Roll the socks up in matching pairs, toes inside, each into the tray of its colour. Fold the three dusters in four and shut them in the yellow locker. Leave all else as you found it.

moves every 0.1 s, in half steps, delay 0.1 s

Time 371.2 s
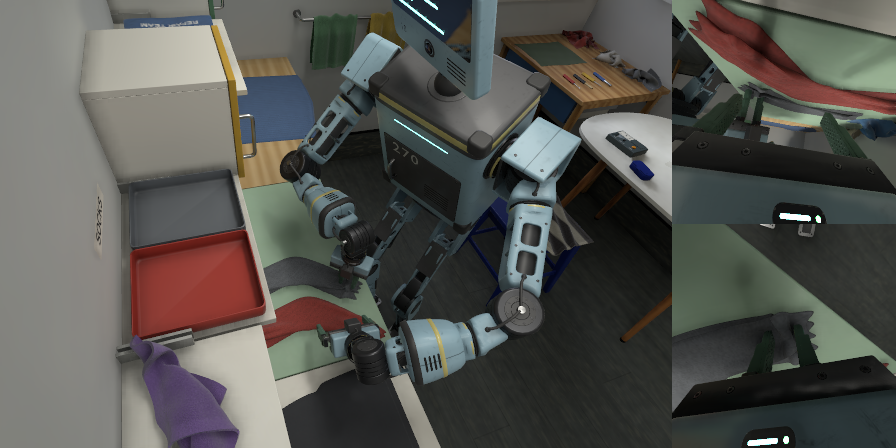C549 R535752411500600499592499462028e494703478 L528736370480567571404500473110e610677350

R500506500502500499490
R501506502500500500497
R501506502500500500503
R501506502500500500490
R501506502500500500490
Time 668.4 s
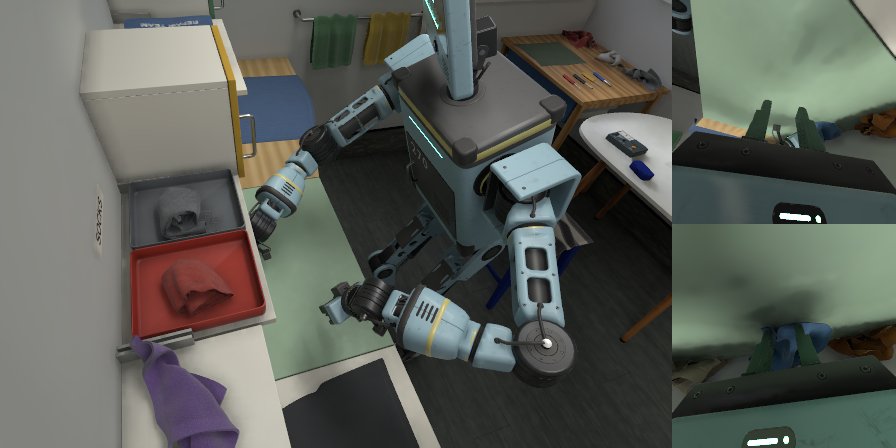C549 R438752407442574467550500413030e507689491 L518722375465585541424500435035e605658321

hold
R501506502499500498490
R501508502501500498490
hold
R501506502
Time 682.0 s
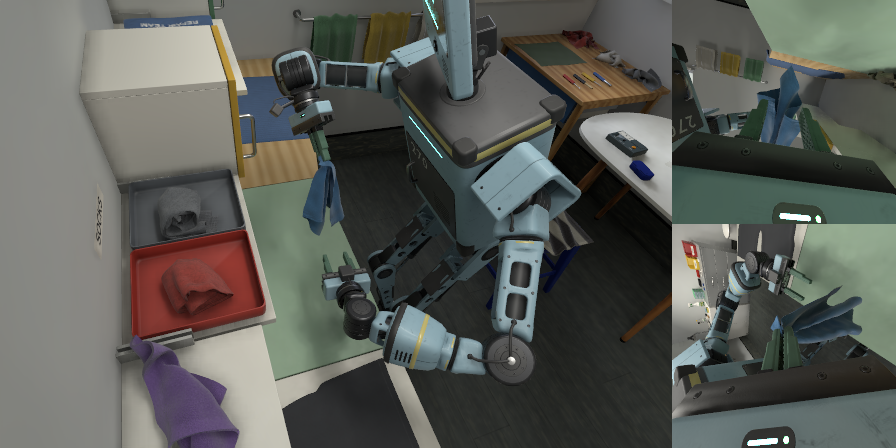C549 R510661439540567437438570535003e493661543 L521714407478524594403500477044e606688331

R516504497500474500500 L507506504498520501500
R515504495500474500500 L507506504500522500500
R515502495500474500500 L507506504500522500500
R513504496500474500500 L509506503500520500500
R512504499500472500500 L510506505498520501500e473498506
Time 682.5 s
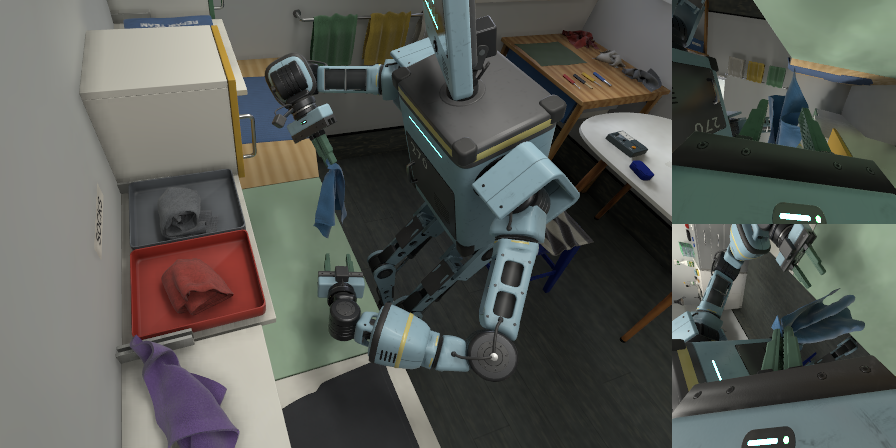C549 R515662438554567449431570518003e491661536 L523716408497525597400500497044e598690334

R512504499500472500500 L510506505498520501500
R510502497500474500500 L509504508500520500500
R508504498500474500500 L509506510499520498500
R508504498500476500500 L507506510498520501500
R504502499500486500500 L504504505498512501500
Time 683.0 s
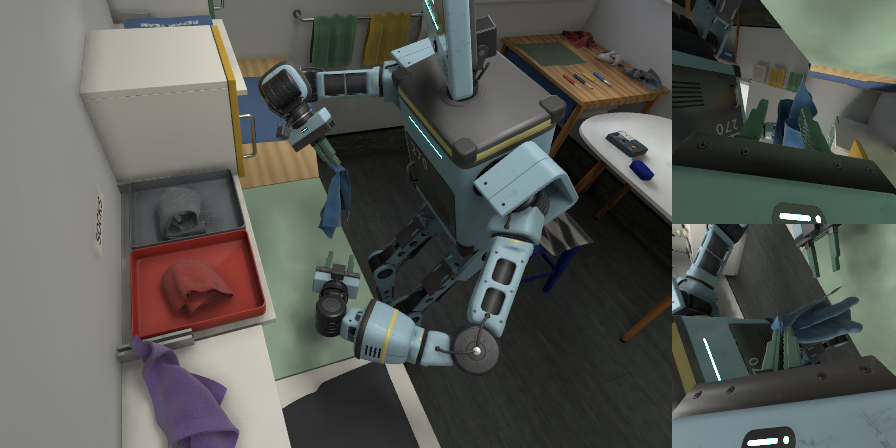C549 R517663437566567464429570500003e490663527 L526717410516525595401500516044e591691337

hold
hold
hold
hold
L500500500
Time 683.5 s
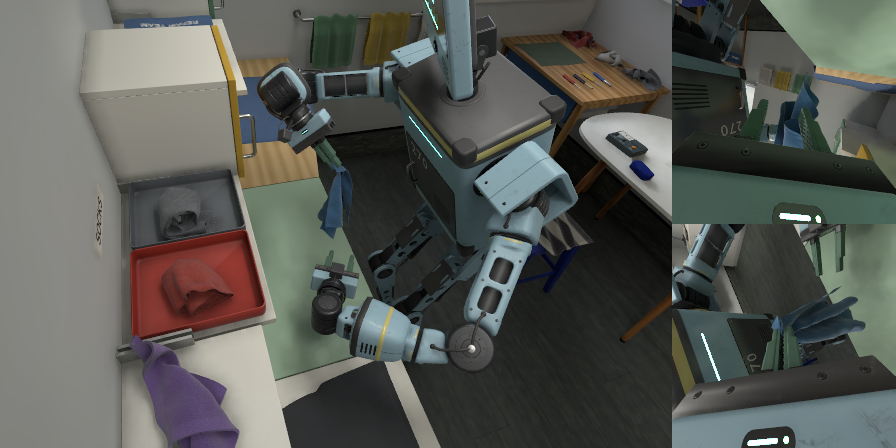C549 R518663437567567467429570498003e490663524 L526718411519526595402500519044e588691338

R500500500500498500500 L501500502500500500496
L506492513506498500500
L510482528514496498494
L513480538520494496500
L512480540520494496495
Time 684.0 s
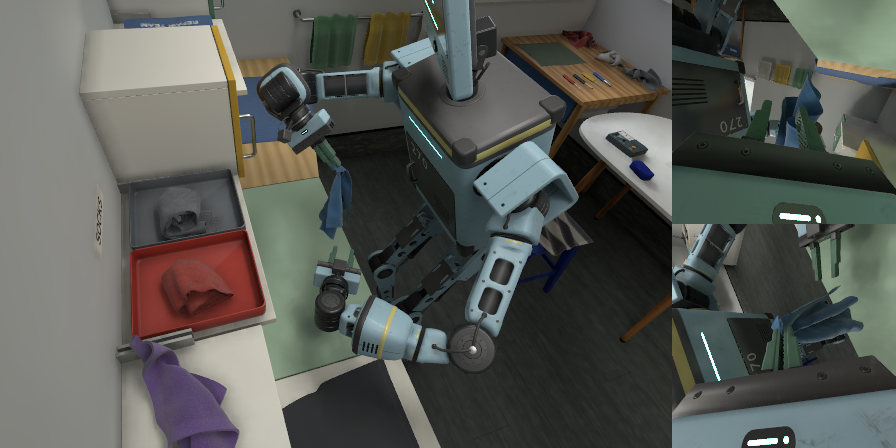C549 R518663437567567467429570497003e490663524 L527715415517519597402500517034e590692338

L510484541520494496500e510518512
L508486539520494496500
L508492539518496497500
L506496540514496498500
L504496541512494499500
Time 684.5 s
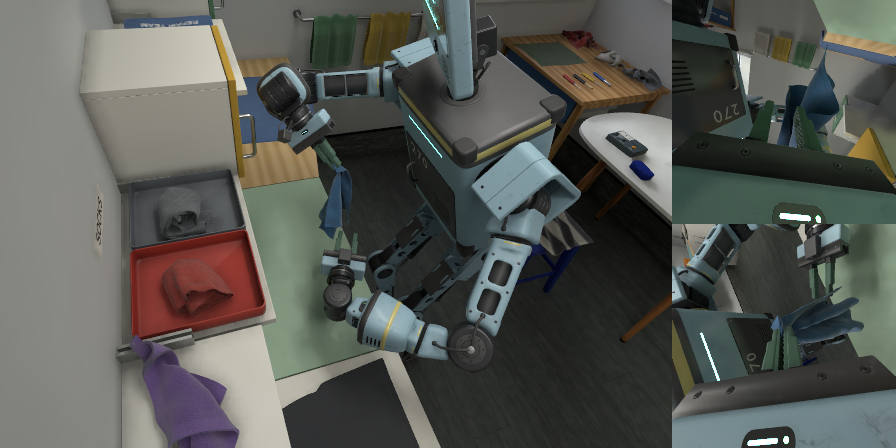C549 R518663437567567467429570497003e490663524 L530712426513501599401500513029e593698342

L504498541510494499500
L502500529508496500500
hold
L500500500
hold
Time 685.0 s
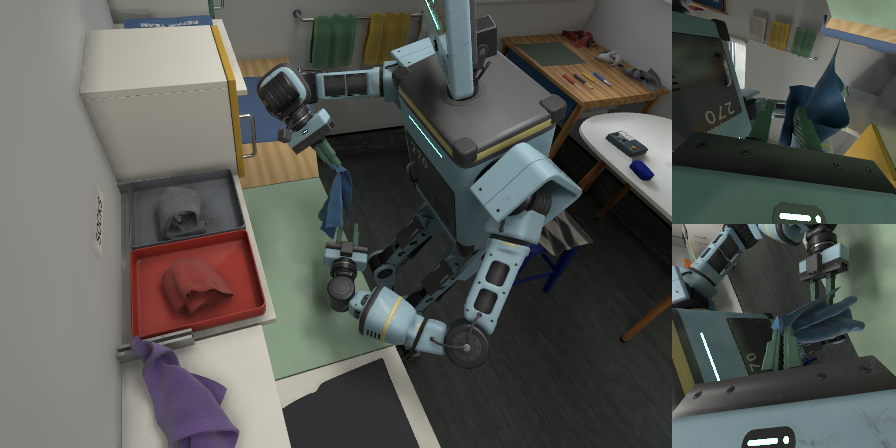C549 R518663437567567467429570497003e490663524 L530712433509494599400500509029e594703346

hold
L502502520
L504502541e486506510
L505502546
L503500539
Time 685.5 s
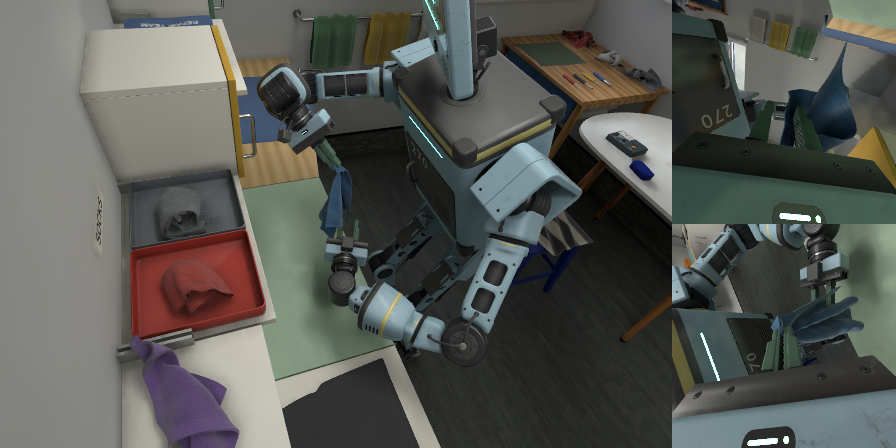C549 R518663437567567467429570497003e490663524 L531712439509495599400500509029e593704347

L502500527
L501502516498502501500
L502502508
L501500502500500500500
hold
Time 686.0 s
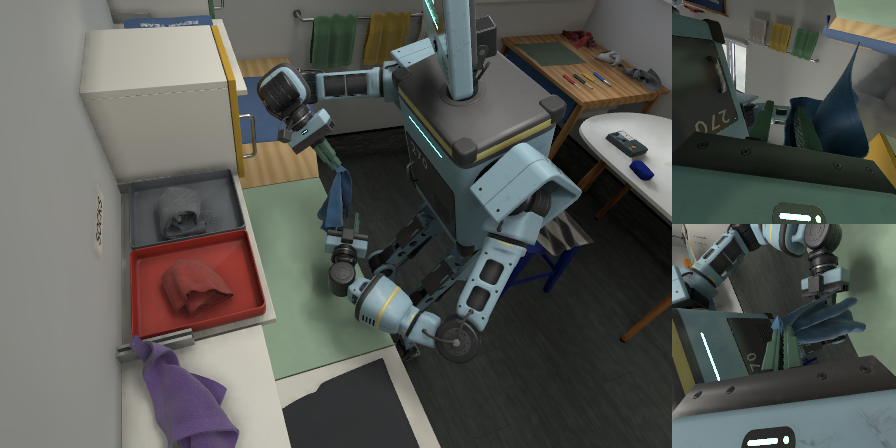C549 R518663437567567467429570497003e490663524 L531712444510495599401500510029e591706350

L500500500500500500491
hold
hold
hold
L500500500500500500491
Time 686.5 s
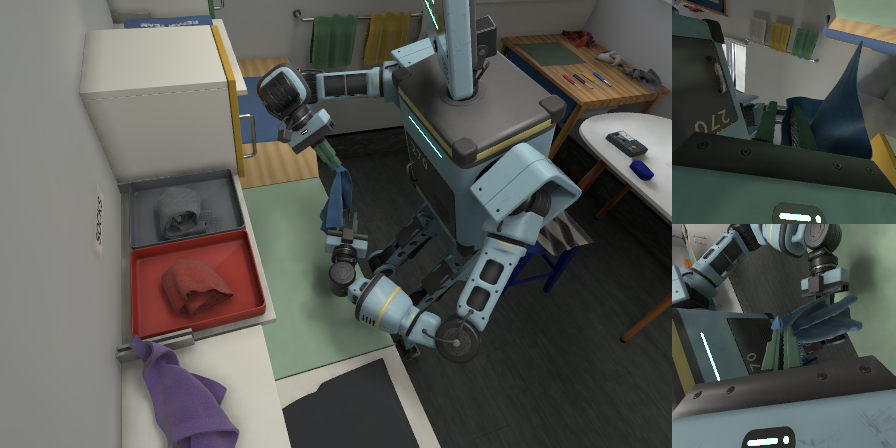C549 R518663437567567467429570497003e490663524 L531712444510495599400500510020e591706350

hold
L500500500500500500488
hold
hold
hold
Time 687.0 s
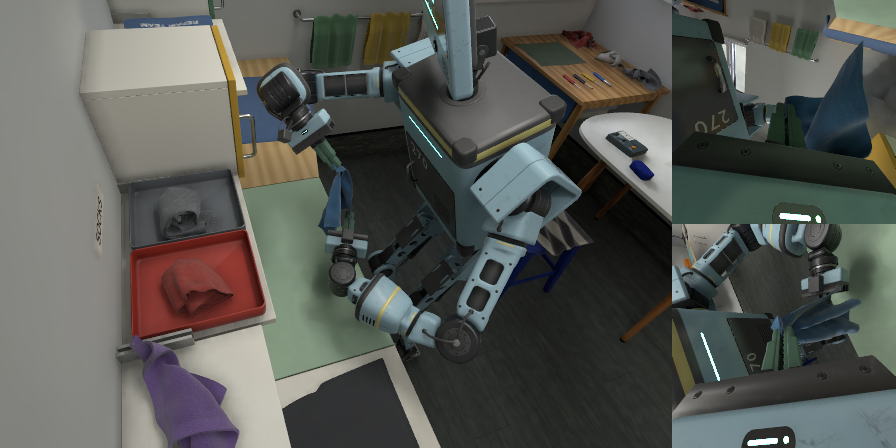C549 R518663437567567467429570497003e490663524 L531712444510495599401500510002e591706350

hold
hold
hold
hold
hold
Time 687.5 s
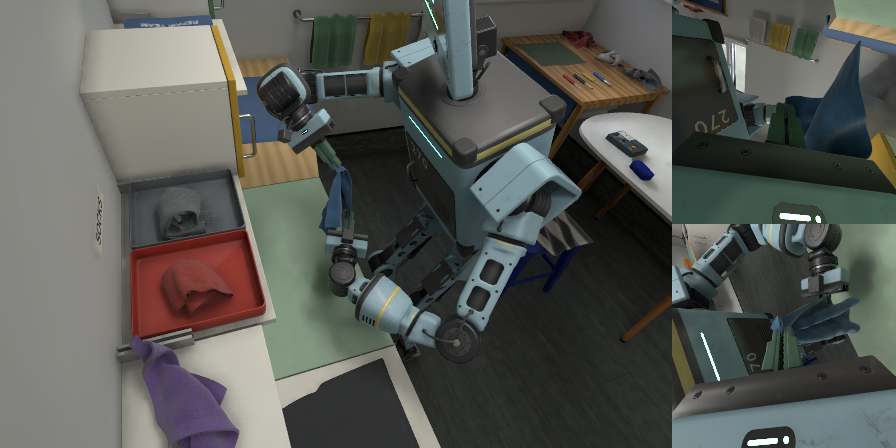C549 R518663437567567467429570497003e490663524 L531712444510495599401500510002e591706350

R501502496507512496500e498492509 L503500482494496500500
R502506493514524492500 L504502465489494499500
R502508491516528491500 L505502459487494500500
R500510492516528491500 L505502459485494500500
R498510492516528491500 L503500460485494500500
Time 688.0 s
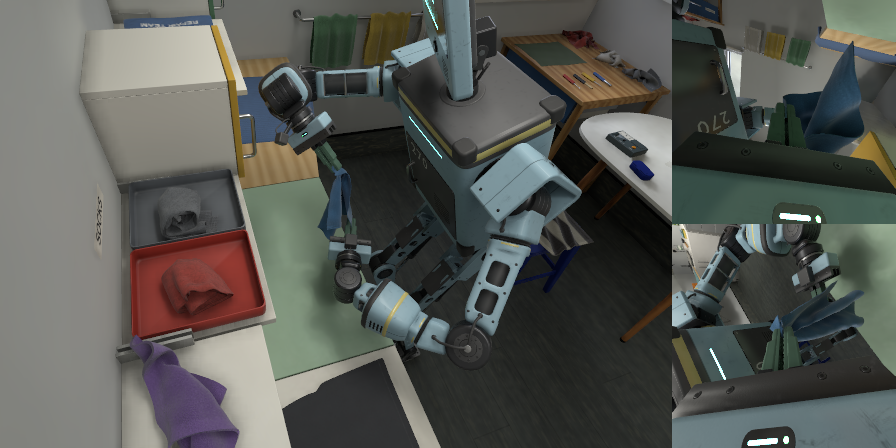C549 R518665436565567463434573516003e490662526 L532713437506503600400501506002e594702345

R500510492518528490500 L503500460488494501500e518468468
R500508492518528490500 L503500460488494501500
R500508492518528490500 L503498460487494500500
R498510492518528490500 L501498460485494500500
R498510492516528491500 L501498460485494500500
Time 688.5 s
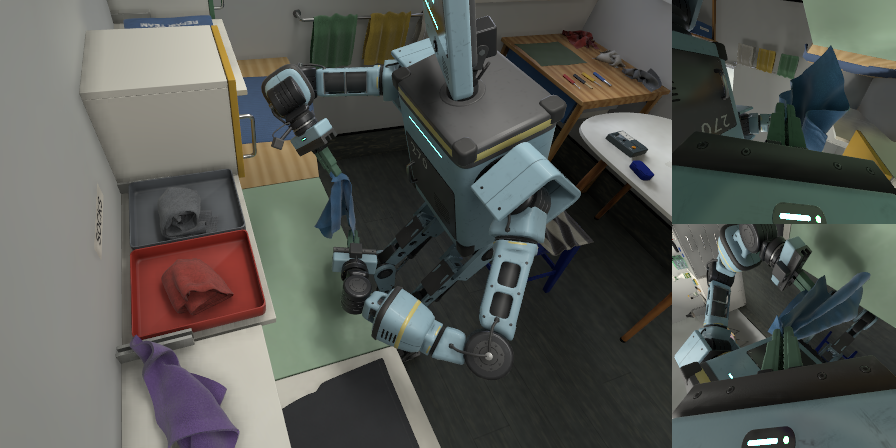C549 R518667434560568458447573542003e490661528 L533712427501515599400501500002e600694336

R498510492516528491500e498488509 L501498460487494500500
R499510490516528491500e498486507 L501498462487494500500
R499510490516528489500e500492506 L499498463485494500500
R497510490515528487500 L499496463483494499500
R497510490513530488500 L499496463484492496500
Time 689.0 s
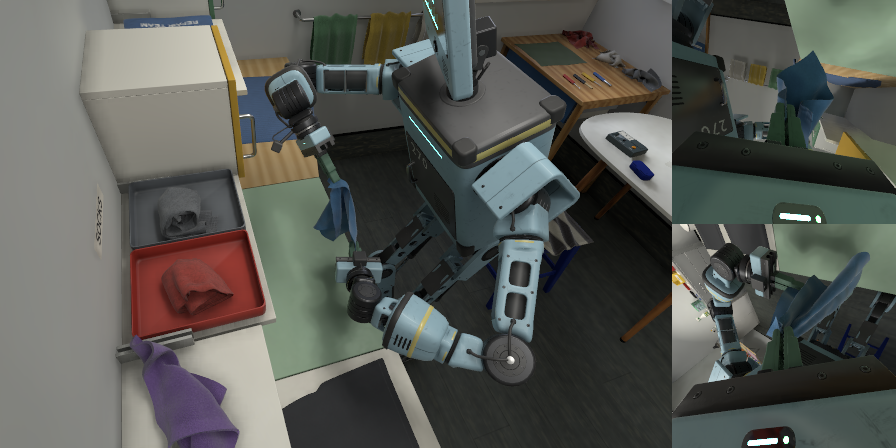C549 R517670431554569453470568567003e490658530 L533712415494529595400500494002e605686330

R497510490512530486500 L497494461485492498500
R497510488512528486500 L497492461485494498500
R497510488515528487500 L497490463483494499500
R495510489515528487500 L497490463483494499500
R495512489513528488500 L495490462484494496500
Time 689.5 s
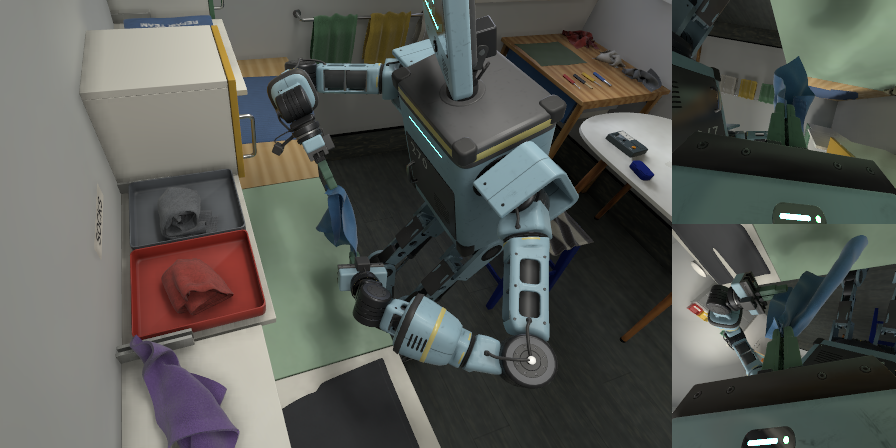C549 R516673428549570448499560580003e490658531 L533709405489544589401501487002e609678326

R494512487512528486500e499492502 L495488462484494496500
R494512487512528486500 L495486462483492499500
R494510487513530488500 L496484466483494499500e509466489
R497510488513530488500 L496484464485494498500
R494512487513528488500 L494486464485494498500
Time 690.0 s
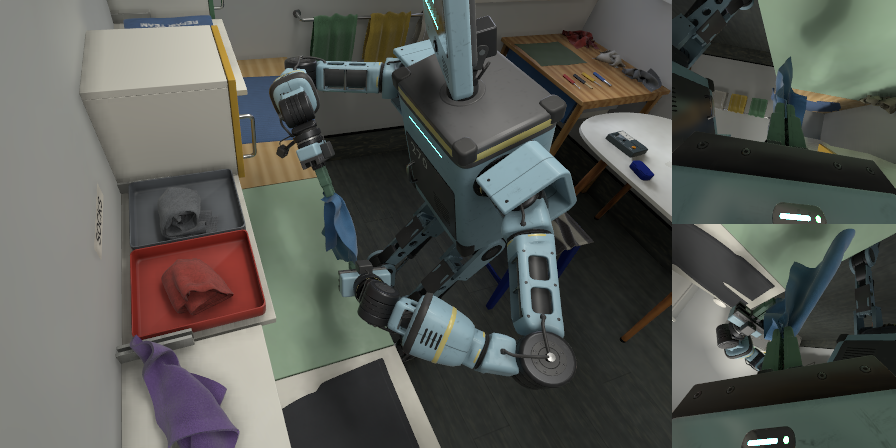C549 R515676424543571444528548583003e490656531 L532705394485557581402500481002e611670323

R494514487512528486500 L494486464482492497500
R495510485512528486500 L496484464482494495500
R495510485510530485500 L496482466482494495500
R495512485510530485500 L494482464480494496500
R494512485510530485500 L494480466477494494500
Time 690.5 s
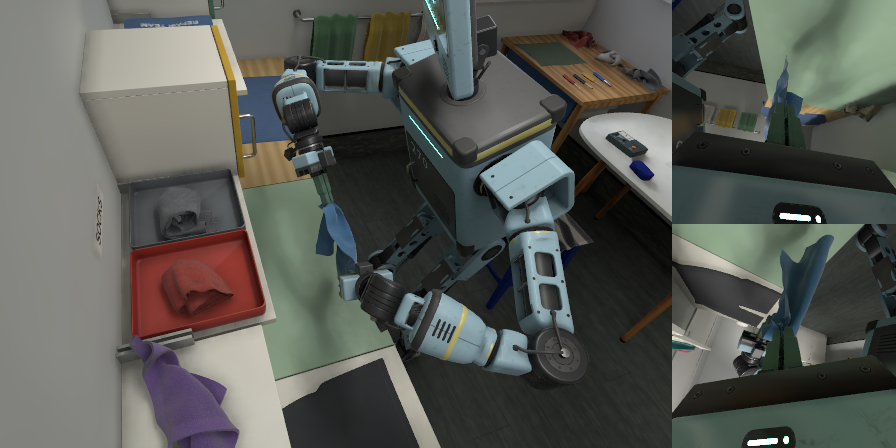C549 R514679421537572441556533576003e489655530 L530701384483570569403501475002e612664321

R495510483510530485500 L496478466479494494500
R495510483510530485500e497490490 L496478466479494494500
R494510481510530485500e497490490 L494476466479494494500
R494512481508530485500e499494488 L492474467479494494500
R492510481508530485500 L492472467479494494500
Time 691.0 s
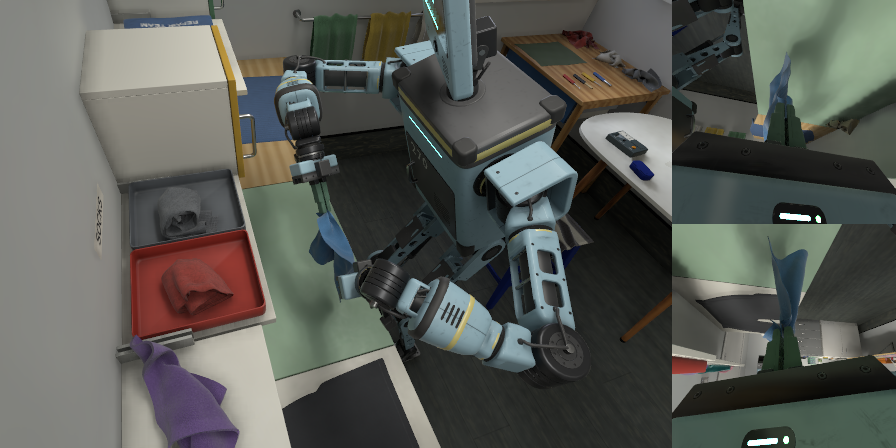C549 R512682416531573439577518561003e489654527 L529695376484582554405501470002e610660320

R495512483509530483500 L494474466479494494500
R494512481509530483500 L494472466480494496500
R494512481509528487500 L495472470482494495500
R497506488506518492500 L497482482489496497500
L498494494
